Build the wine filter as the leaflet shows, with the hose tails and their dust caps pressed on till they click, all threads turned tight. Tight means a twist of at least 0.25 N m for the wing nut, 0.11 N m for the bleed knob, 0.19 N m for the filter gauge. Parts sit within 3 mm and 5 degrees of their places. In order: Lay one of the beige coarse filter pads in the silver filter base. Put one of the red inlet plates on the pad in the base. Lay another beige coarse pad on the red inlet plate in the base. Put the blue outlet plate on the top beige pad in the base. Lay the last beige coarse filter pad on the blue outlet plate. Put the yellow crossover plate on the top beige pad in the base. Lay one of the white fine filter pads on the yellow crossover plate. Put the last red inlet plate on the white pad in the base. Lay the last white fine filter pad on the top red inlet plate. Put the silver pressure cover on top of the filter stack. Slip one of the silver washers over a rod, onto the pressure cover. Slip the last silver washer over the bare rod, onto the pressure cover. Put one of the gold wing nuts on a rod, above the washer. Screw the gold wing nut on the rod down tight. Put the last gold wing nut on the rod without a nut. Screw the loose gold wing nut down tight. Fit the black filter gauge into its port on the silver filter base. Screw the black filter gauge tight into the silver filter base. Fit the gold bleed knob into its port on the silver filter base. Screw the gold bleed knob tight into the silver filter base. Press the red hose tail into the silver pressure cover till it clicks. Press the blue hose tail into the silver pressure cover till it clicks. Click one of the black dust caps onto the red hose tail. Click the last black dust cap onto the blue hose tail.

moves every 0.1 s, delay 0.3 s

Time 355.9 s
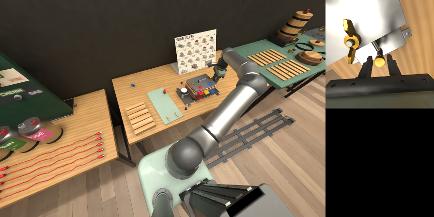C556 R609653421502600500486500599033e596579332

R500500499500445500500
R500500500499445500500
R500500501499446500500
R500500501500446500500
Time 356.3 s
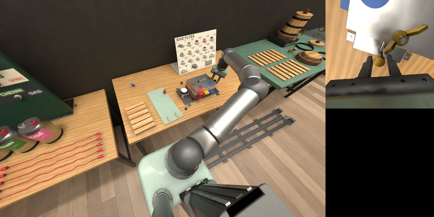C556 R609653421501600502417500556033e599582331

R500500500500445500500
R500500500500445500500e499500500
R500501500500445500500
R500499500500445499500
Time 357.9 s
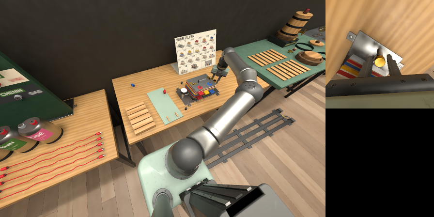C556 R609653421499600498593500464033e599588332

hold
R500500500500504500500
R500500500500523500500
R500500500500544500500
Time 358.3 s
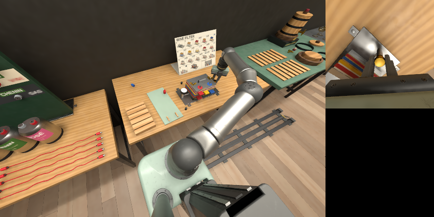C556 R609653421500600498596500473023e599589332

R500500500500553500500
R500500500500554500500
R500500500500554500500
R500500500500554500500
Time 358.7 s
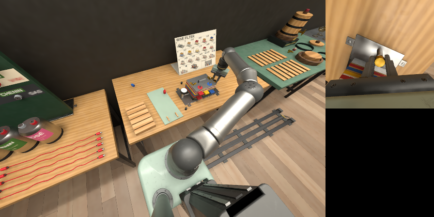C556 R609653421499600498581500442023e599588332

R500500500500554500500
R500500500500554500500e496489500
R500500500500554500500
R500500500500555500500
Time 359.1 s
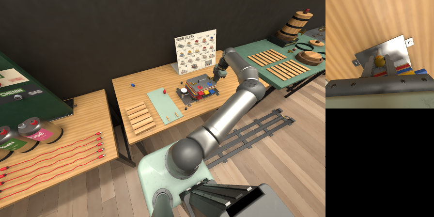C556 R609653421498600500501500400023e599585332

R500500500500554500500
R500500500500554499500
R500500500500554500500
R500501500500554500500
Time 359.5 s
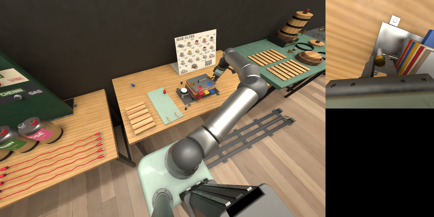C556 R609653421498600501426500432023e597581332

R500501500500554500500
R500501500500555500500
R500501500500555499500
R500501500500554500500e496497502
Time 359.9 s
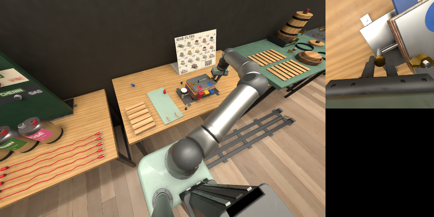C556 R609653421500600502400500508023e595577332

R501501500500554500500e501503501
R501501500500554500500
R501501500500554500500e499502502
R501501500500554500500
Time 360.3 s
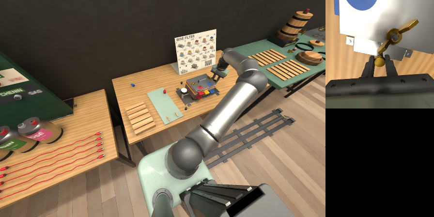C556 R609653421502600501440500580023e593574333

R501501500500554500500e500503502
R500501500500554500500
R501501500500554500500e498501502
R501501500500555500500e501504501
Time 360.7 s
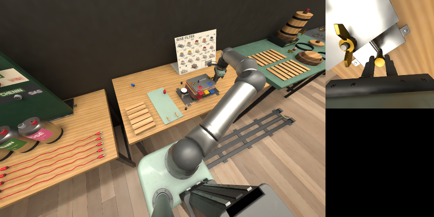C556 R609653421502600500519500598023e592575334

R501501500500555500500
R500501500500551500500
R500501501500532499500
R500500500500511500500
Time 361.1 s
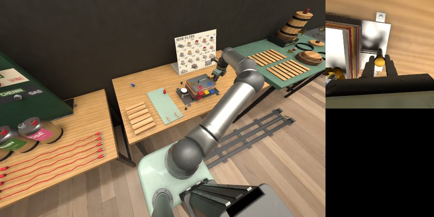C556 R609653421501600499579500561023e592576335

hold
hold
R500500500500501500510
hold
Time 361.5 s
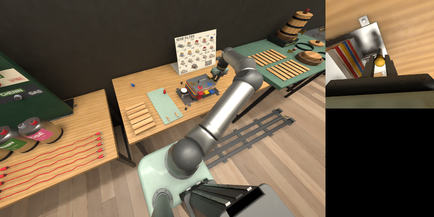C556 R609653421500600498598500517023e591575336

hold
hold
R500488500
R500465500
R499448499500497500500
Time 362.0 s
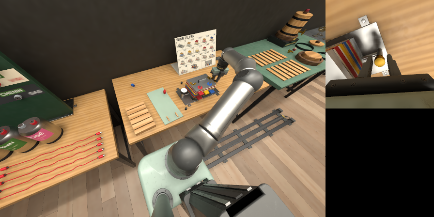C556 R609653421500600498599500517033e591575336

R497442498500491500500
R491445494500484500500
R481451488500477501500
R471463480500472501503
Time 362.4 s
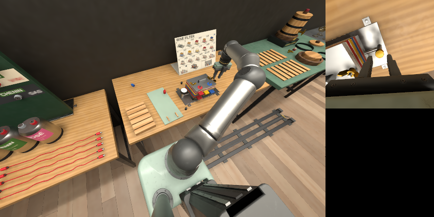C556 R609640421500600498598500518033e589570334

R462479474500469500500
R457491471500467500500
R457497471499467501500
R459499472499468501500
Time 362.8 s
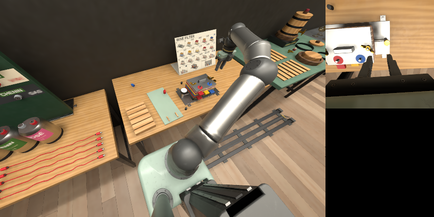C556 R601618415500600499587500550036e586557327

R459501473500468501500
R459501473500467501500
R460501473500467501500
R461500474499468501500e503495483
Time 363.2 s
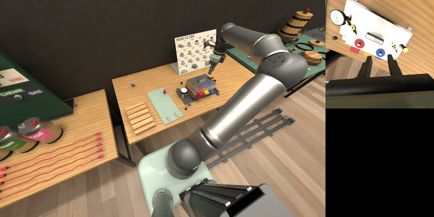C556 R582616403501600499552500586036e586546313

R461500474499468501500
R460501473500468501500
R459500472500468501500
R458500472499467501500e504500492
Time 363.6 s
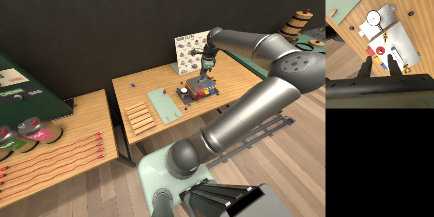C556 R564616390501600500504500600036e586541304

R455500471499467501500e505503496
R453500469500469501500e504502499
R452500468500471500500e501501502
R456501471500475500500e499501505
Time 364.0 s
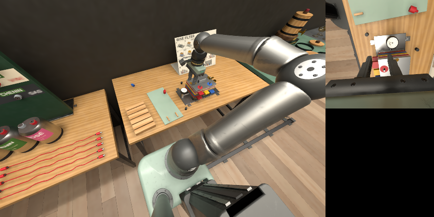C556 R546616378501600500454500589036e587539299

R463501475499481501500e497501507
R475500483499488501500e498500506
R489500493
hold
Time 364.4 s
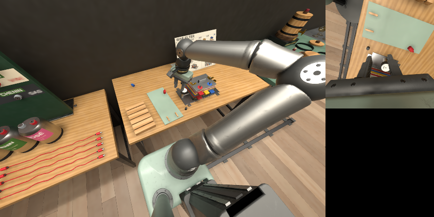C556 R528616365501600501423500563036e587540299

hold
R500500501500500500500
R500499500
R501497500501499500500
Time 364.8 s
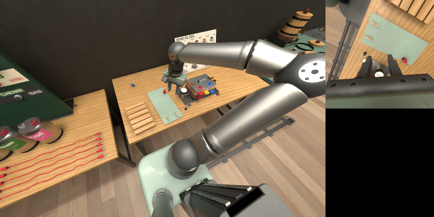C556 R519616359501600500414500551036e586539301

R502495501502497500500e500498494
R503493502502496500500e498496492
R504490502502495499500e497494489
R505487501503493499500e497493487
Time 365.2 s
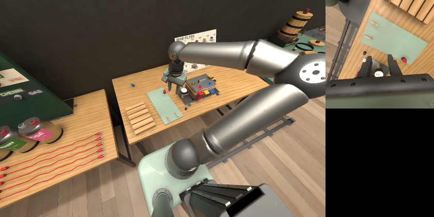C556 R519616359500600501414500550036e586539300

R505485501504492499500e496492484
R506483501505491498500e494491482
R506482501505489497500e493490480
R506480501505487496500e490488479
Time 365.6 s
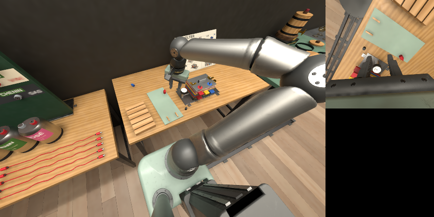C556 R521610360501600506409499541036e585537296

R506479501505486495500e488488478
R505478500505485494500e486488477
R504478499505484493500e483487476
R504478498504483491500e481486476
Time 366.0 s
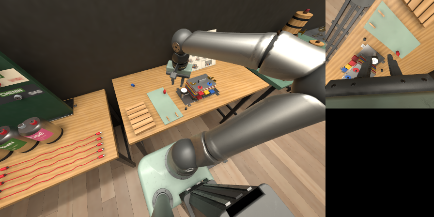C556 R524603360504599513404500527036e582532287

R503479498503482490500e478487478
R501480499502481489500e475487479
R499482499501479488500e472487481
R497484499500478487500e470488483
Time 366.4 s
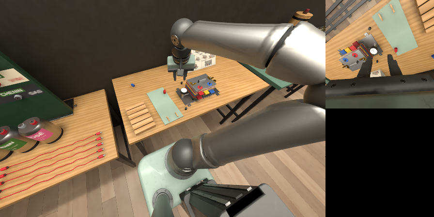C556 R526592360511597523401512499036e575527276

R496487500498478486500e468489486
R495490501496477485500e466489490
R494493502494476484500e465490494
R493497503492476484500e465491498
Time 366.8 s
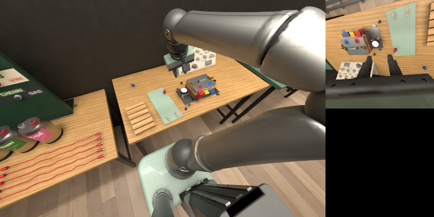C556 R525584359521593529410530468036e563521267

R492501504489475485500e466493503
R492505506487475485500e467494507
R493509507486475486500e469495511
R493513508484474488500e471496514
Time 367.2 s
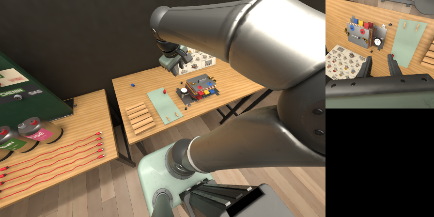C556 R522582361532590530438544435036e548517264

R494517509483474489500e474498518
R495520510482474490500e477499522
R496522510480474493500e481500525
R497524509480475495500
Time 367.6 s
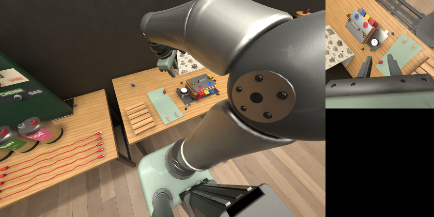C556 R519585363539589524472536411036e534515269

R498526509480475496500
R498527508480475499500e493504529
R500527508480475501500e499504529
R501528507479474503500e503505530
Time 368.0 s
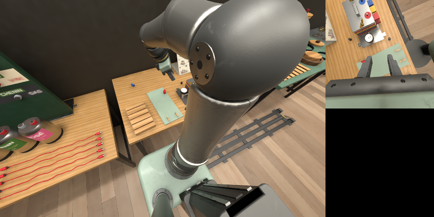C556 R517597368543590512518505402036e525515280

R501527507481476505500e506506528
R501524505484477506500e509506525
R501522504485478508500e512506524
R500521504486479509500e514507522
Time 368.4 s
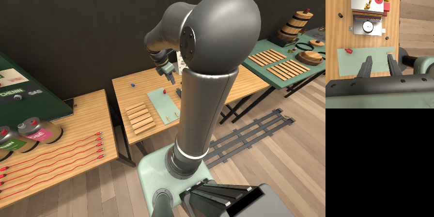C556 R517609371539592500553477418036e524517293

R500519503488480510500e515508520
R501516503489482510500e517507518
R501514503491483510500e518507516
R500512503492484511500e518507513
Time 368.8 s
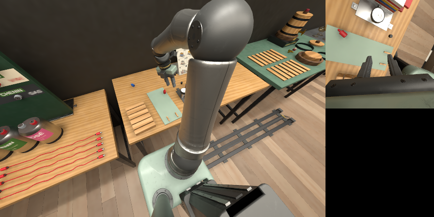C556 R517619373529595489579470447036e529520304

R500510502494485511500e517507510
R500508502495486510500e517506508
R500506502496488509500e517506508
R500505503497489509500e515505506
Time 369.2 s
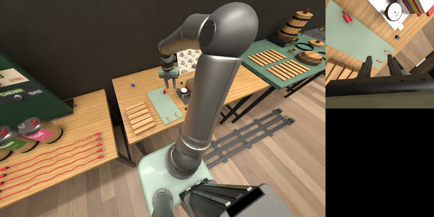C556 R517624374517597482594479474036e536523311

R500504502498491508500e513505504
R500502502499492507500e512504503
R500502501499494506500
R500501501499496504500
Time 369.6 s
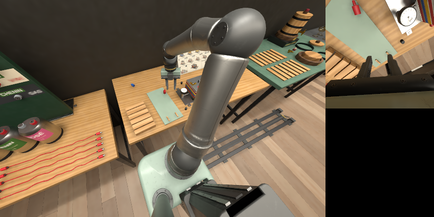C556 R517627375508597479599490491036e543526315

R500501501500497503500
R500501500500498502500
R500500500
hold
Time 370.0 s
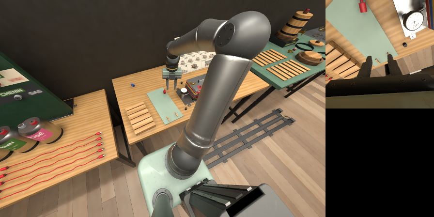C556 R517628376502597478600499501036e547527316

hold
R495512514496500499500
R490523530491500499500
R487529539487500500500
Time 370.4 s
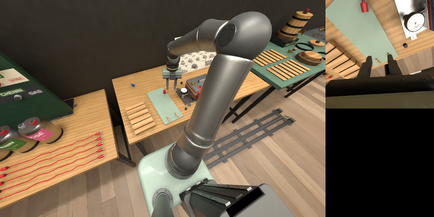C556 R517628376500597478600500503036e548527316

R486529538486500500500
R485532538486500500500
R486533535487500499500
R491530524491500499500
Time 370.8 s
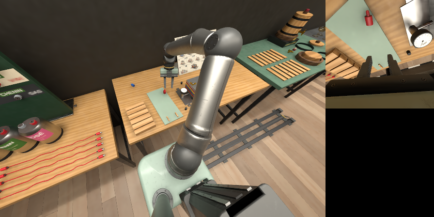C556 R513637389501593463600500503036e549540335

R495525514495500500500
R499514506
hold
hold
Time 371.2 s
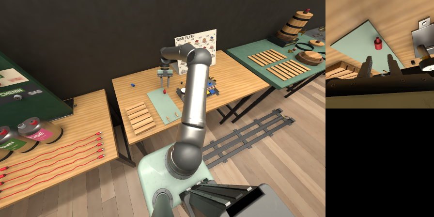C556 R508650401502586448600499503036e542565355

hold
R500513497501500500500
R500525494
R500523495
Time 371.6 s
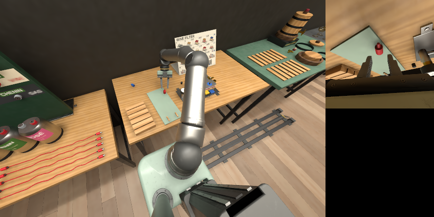C556 R507654403502585447600500503036e541569358

R500514497
R500507498
hold
hold
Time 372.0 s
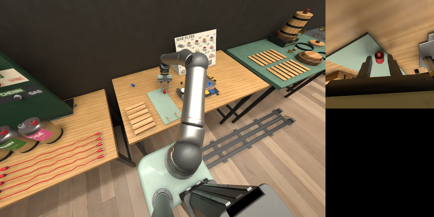C556 R507662401502585448600500503036e542571359

R500500500500500500464
hold
hold
hold
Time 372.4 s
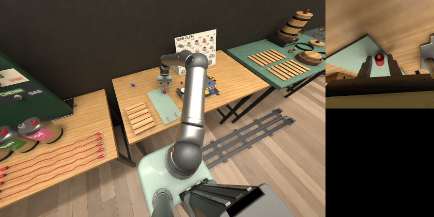C556 R507663401502585448600500503036e542572359

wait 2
R505479499502502497500
R510457498504503493500
R517449497509507486500
R523453498513511478500
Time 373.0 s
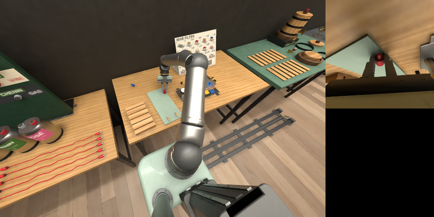C556 R508662400502585448600499502021e542572359

R526456497516512476500
R527460497517512476500
R531466497519513477500
R533472497521513479500e492469467
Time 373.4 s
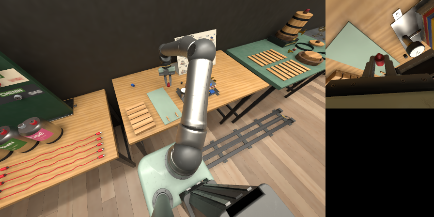C556 R516641400518590462596475487021e540553349

R536478495522513481500
R539484495524512482500
R540489495525511483500
R541493494526511484500
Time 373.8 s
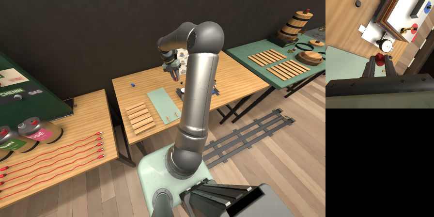C556 R528628398540590481581455462021e535537334

R542496493528510486500
R544497493529509488500
R547500492529508489500
R546505492529507491500
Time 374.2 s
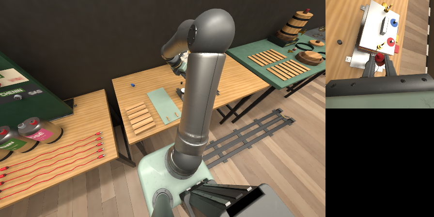C556 R549622396563577508557461428021e532527320

R533513494524505494500
R519520497517503496500
R509520500510502497500
R503515500505501499500e504508514
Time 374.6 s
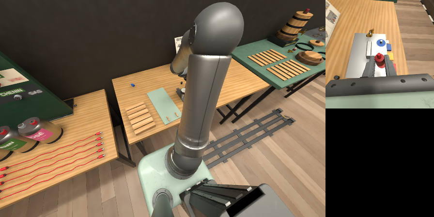C556 R569623393575559530544489411021e531523313

R501508500
hold
hold
R499503500500500499500
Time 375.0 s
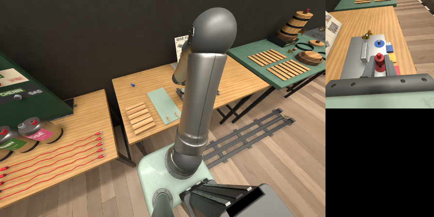C556 R572631392578552536542500409021e532526319

R499505500501500498500
R499506500
R500505500
R500503500
